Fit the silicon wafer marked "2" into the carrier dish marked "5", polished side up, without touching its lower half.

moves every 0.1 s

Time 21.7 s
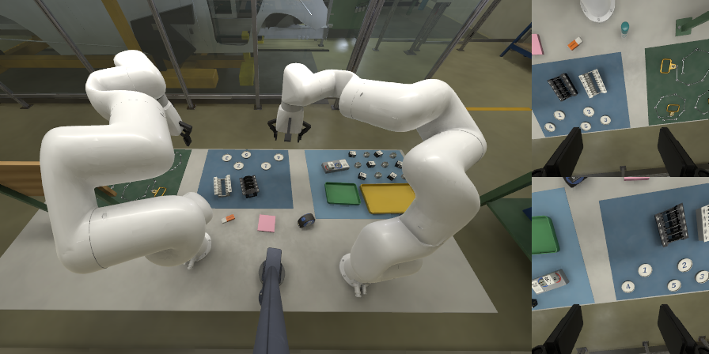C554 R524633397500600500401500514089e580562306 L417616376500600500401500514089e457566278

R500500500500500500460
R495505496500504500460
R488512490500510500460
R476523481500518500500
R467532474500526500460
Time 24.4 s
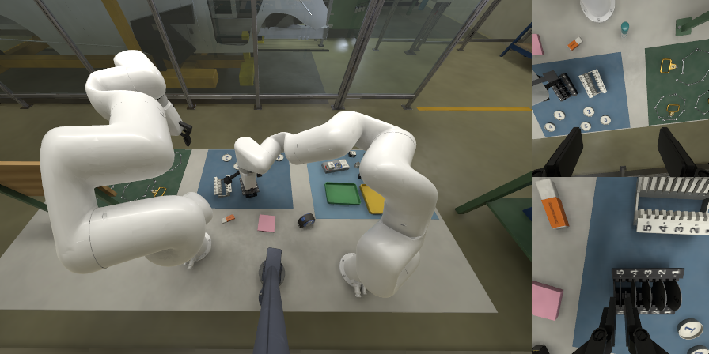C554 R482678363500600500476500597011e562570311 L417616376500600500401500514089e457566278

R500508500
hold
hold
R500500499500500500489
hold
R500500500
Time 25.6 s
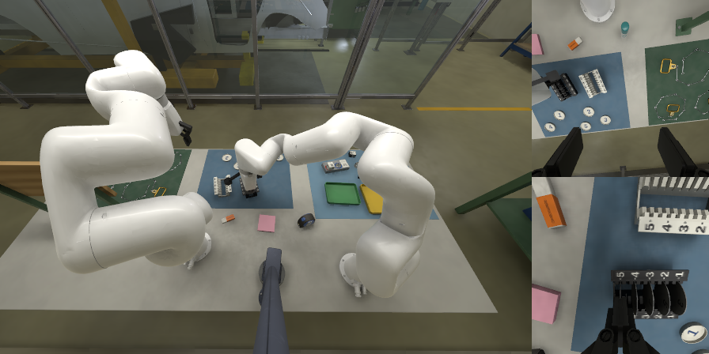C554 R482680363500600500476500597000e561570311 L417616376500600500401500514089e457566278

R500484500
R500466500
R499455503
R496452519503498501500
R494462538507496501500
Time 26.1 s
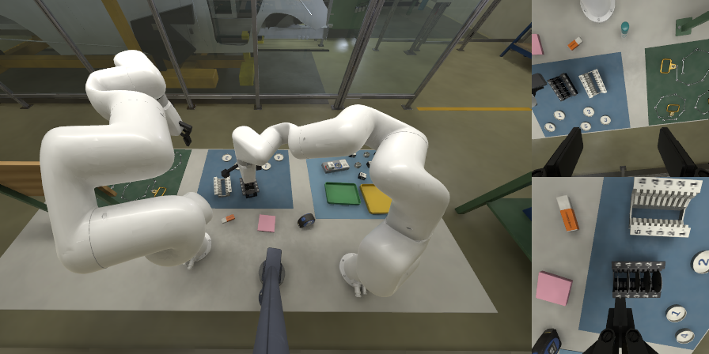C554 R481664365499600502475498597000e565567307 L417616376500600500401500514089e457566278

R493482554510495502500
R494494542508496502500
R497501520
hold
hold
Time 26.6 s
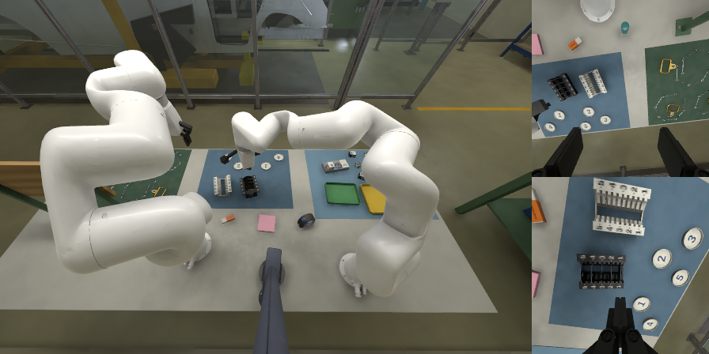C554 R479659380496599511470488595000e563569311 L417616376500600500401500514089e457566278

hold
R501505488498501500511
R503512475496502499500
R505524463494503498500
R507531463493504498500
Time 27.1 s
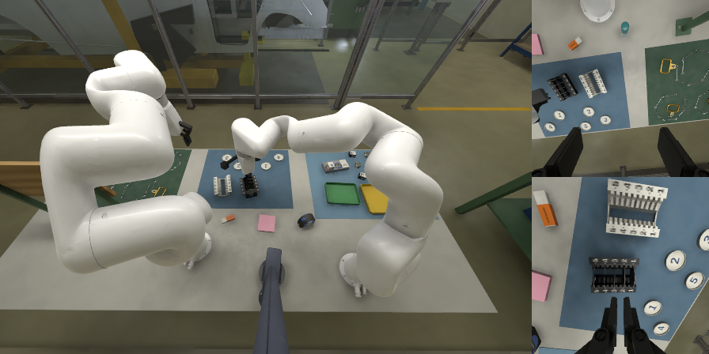C554 R480662374497600508471491595008e564568309 L417616376500600500401500514089e457566278

R506530470493503498500
R504523481495502499500
R501512491
R501507495499501499500
R500502499
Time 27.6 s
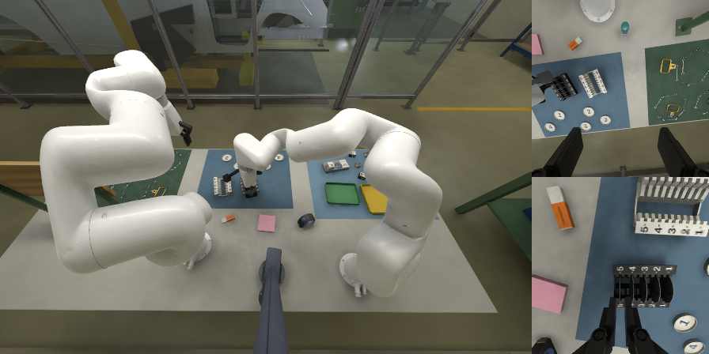C554 R482674363500600500475500597011e563568310 L417616376500600500401500514089e457566278

hold
hold
hold
R500506500
R500511500
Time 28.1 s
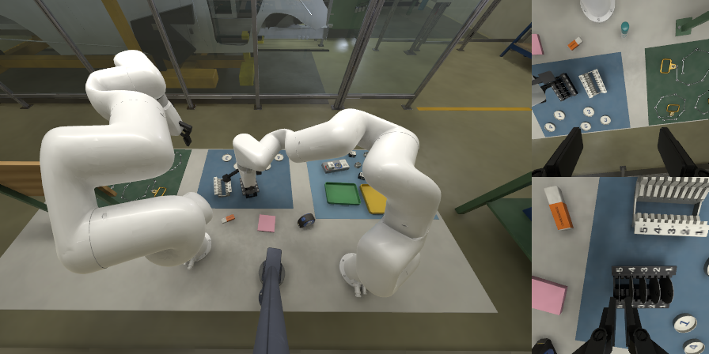C554 R482675363500600500476500597011e563569310 L417616376500600500401500514089e457566278

R501516499
R500512500500500501500
R500509500
R501507500
hold
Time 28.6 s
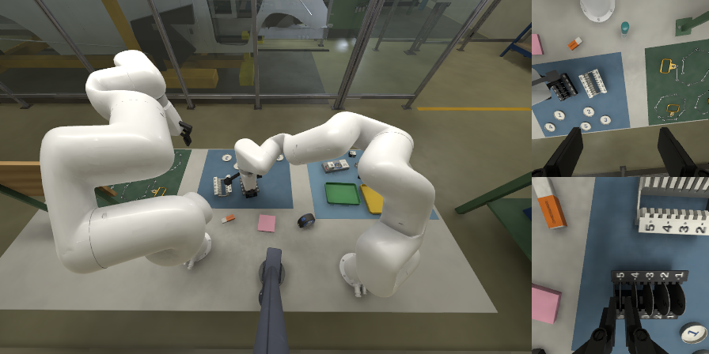C554 R482680363500600500476500597011e562570312 L417616376500600500401500514089e457566278

R500502500
R500501500
R500500500500500500489
hold
hold
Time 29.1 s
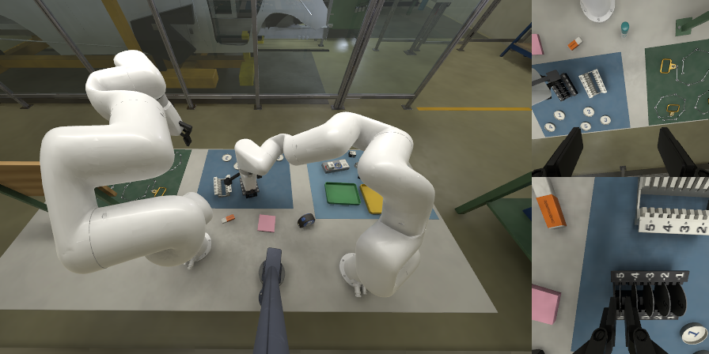C554 R482680363500600500476500597008e562570312 L417616376500600500401500514089e457566278

R500500500
hold
hold
hold
hold
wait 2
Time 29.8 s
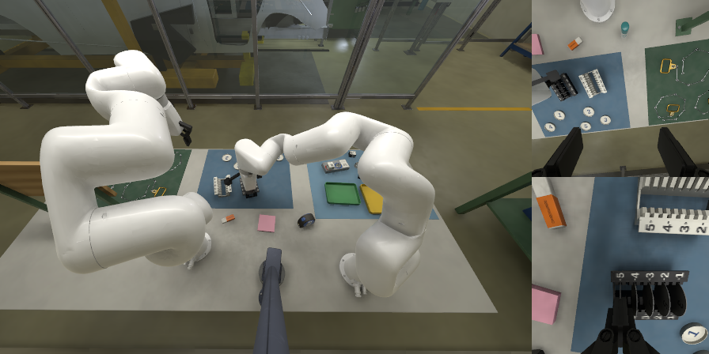C554 R482680363500600500476500597000e562570312 L417616376500600500401500514089e457566278

R500494500
R500485500
R499467500
R499454503
R497452518504500501500
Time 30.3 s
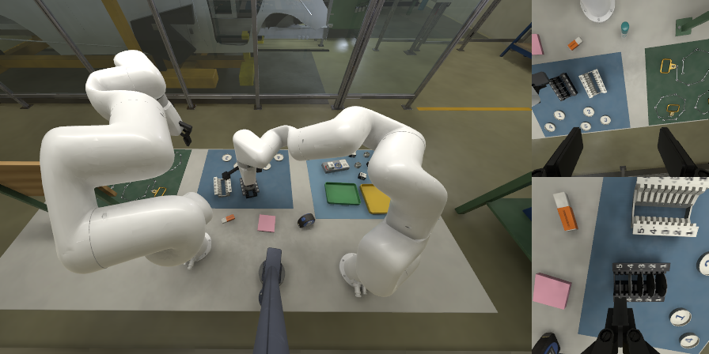C554 R482667364499600501476499597000e564567308 L417616376500600500401500514089e457566278

R495462536508500502500
R493482554513500502500
R490496566517500504500
R488507571521500505500
R488508572523500506500
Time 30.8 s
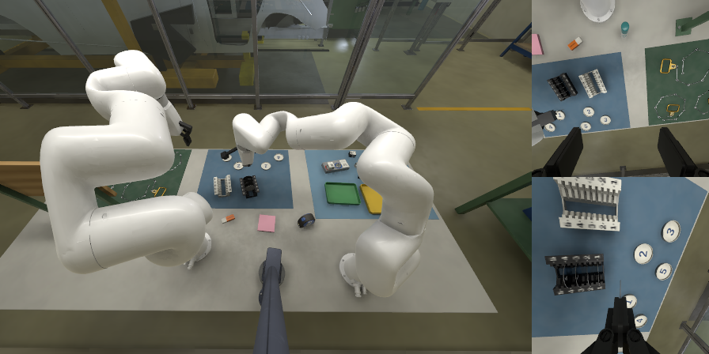C554 R478661393494596526477473593000e562571313 L417616376500600500401500514089e457566278

R488509572523500506500
R489511570522500506500
R489520566520500506500
R489529559518499505500
R493537539513499503500
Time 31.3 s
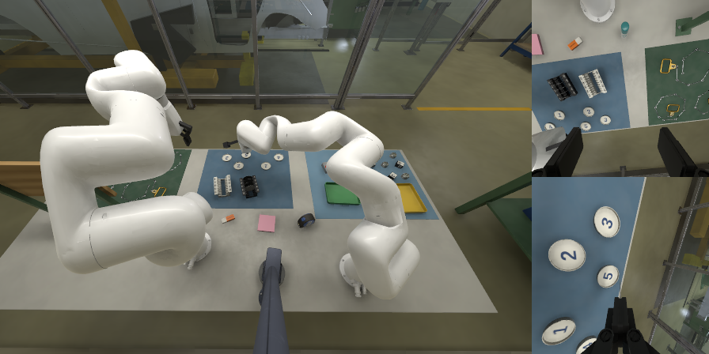C554 R473668422487584553480446582000e553585324 L417616376500600500401500514089e457566278

R495535521509499503500
R497527508505500502500
R499518502503500501500
R499509500
hold
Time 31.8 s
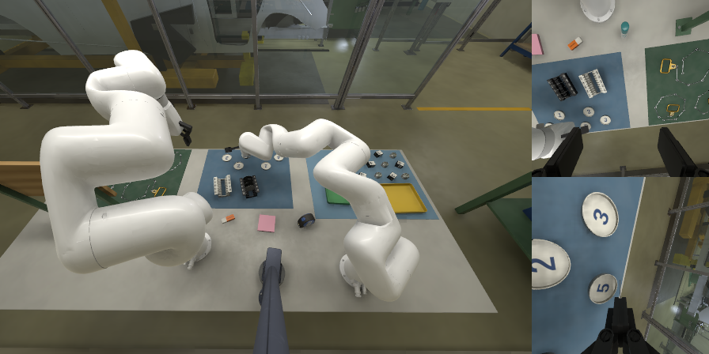C554 R472680428485579560481438576000e548592326 L417616376500600500401500514089e457566278

R500503500
R500501500
hold
hold
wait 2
R501504498
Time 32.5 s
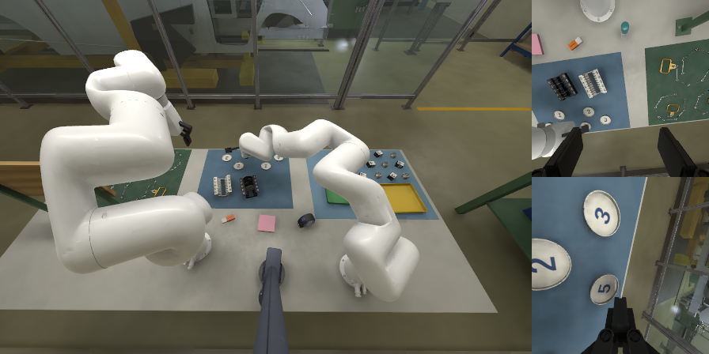C554 R472681428485579560481438576000e548593326 L417616376500600500401500514089e457566278

R502508497
R502510497
R500508500
R499504503
R499503504
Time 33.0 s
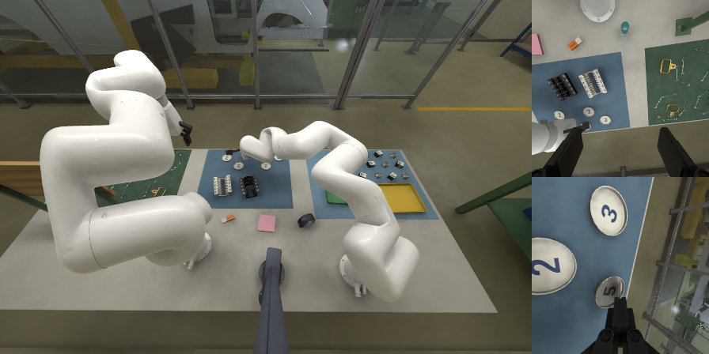C554 R472684427485579560481438576000e547594327 L417616376500600500401500514089e457566278

R499501504
R499501503500500500510
R499500502500500500505
hold
hold
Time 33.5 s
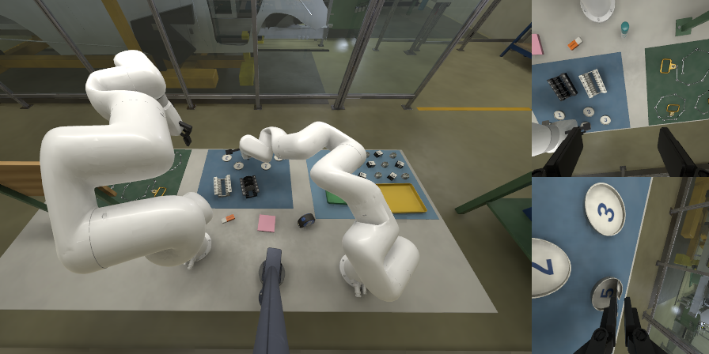C554 R472684429485579560481438576011e547596327 L417616376500600500401500514089e457566278

hold
hold
R501502499
R501504498
R501506497
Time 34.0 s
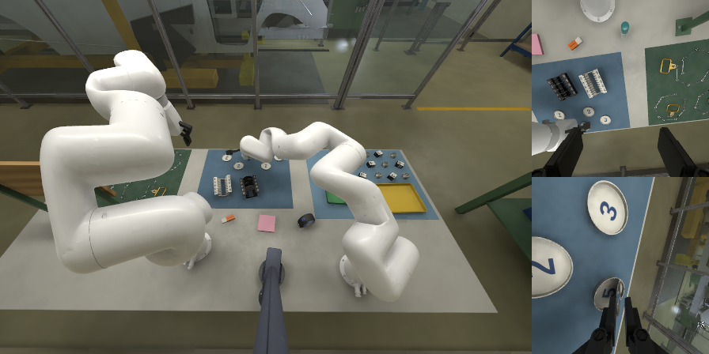C554 R472685428485579560481438576011e547596327 L417616376500600500401500514089e457566278

R500507496
R501508496
R502508496
R502506495
R502504493
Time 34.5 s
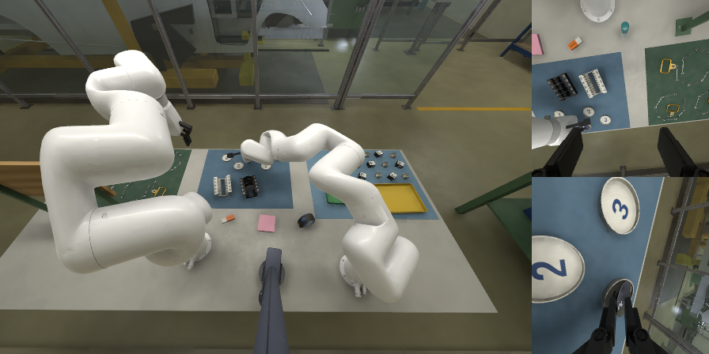C554 R473689426485579560481438576011e546596327 L417616376500600500401500514089e457566278

R501502493
R501500493
R502500493
R502498492
R502493492
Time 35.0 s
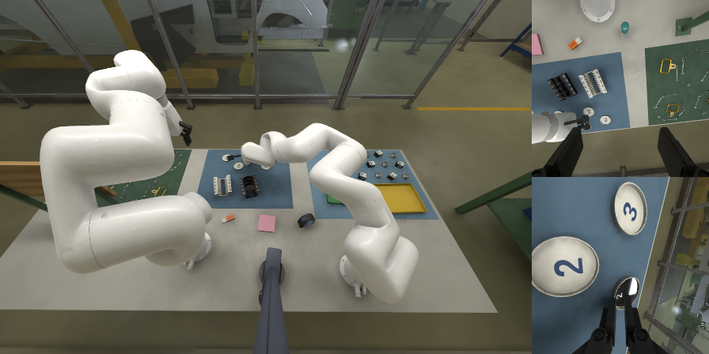C554 R474689422485579560481438576011e545593324 L417616376500600500401500514089e457566278

R502487491500500500540
R502475491500500500540
R503465491499500500540
R502457492499500500540
R502455493500500500540
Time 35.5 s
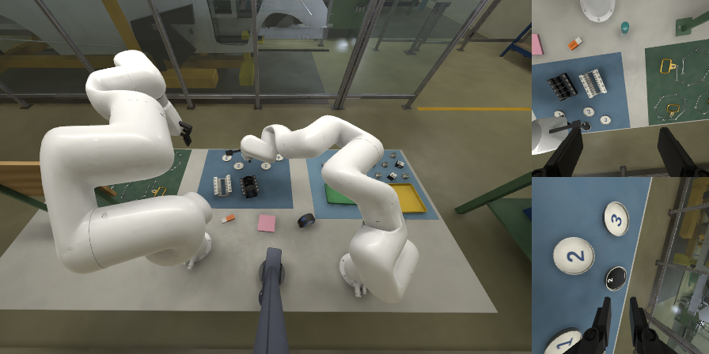C554 R475673418485579560481438576028e550584320 L417617376500600500401500514089e457566278

R501463493500500500540
R501469495500500500540
R502480498499501499540
R501488499499500499539
hold
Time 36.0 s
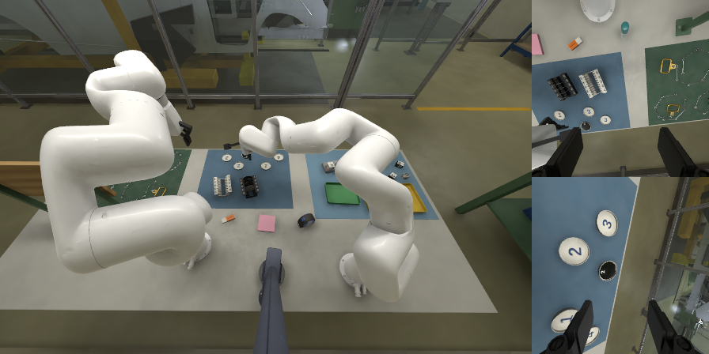C554 R475662416485579559481439577068e554577316 L417617376500600500401500514089e457566278

hold
hold
hold
hold
hold
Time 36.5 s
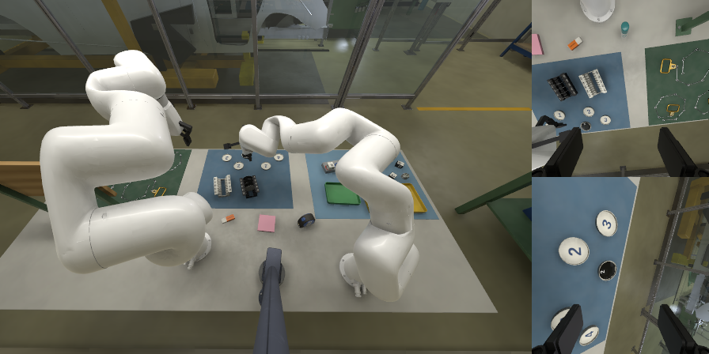C554 R475662416485579559480439577089e555577316 L417616376500600500401500514089e457566278

hold
hold
hold
hold
hold
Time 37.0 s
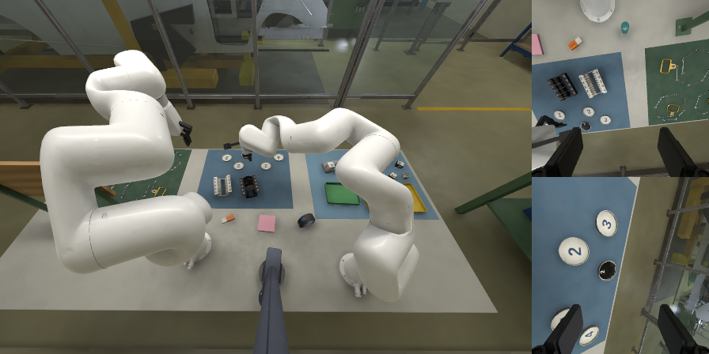C554 R475662416485579559480439577089e555577316 L417616376500600500401500514089e457566278

done
